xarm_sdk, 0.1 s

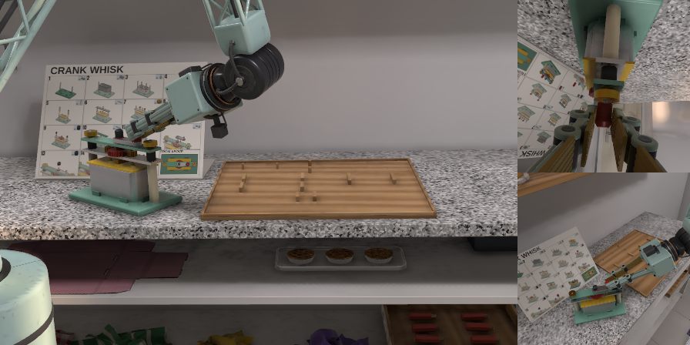R 244 -461 172, 87 26 -41, -27 96 5, 22. Base. Camera -1131 209 492, 79 -55 -27, -58 -81 -3
arm.set_servo_cartesian([244.0, -461.2, 171.5, 173.3, 65.3, -170.7])
arm.set_gripper_position(106)
base.move(0.0, 0.0, 0.0)

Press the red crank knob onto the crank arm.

arm.set_servo_cartesian([244.7, -461.1, 170.2, 173.0, 64.7, -170.9])
arm.set_gripper_position(0)
base.move(0.1, 0.0, 0.0)
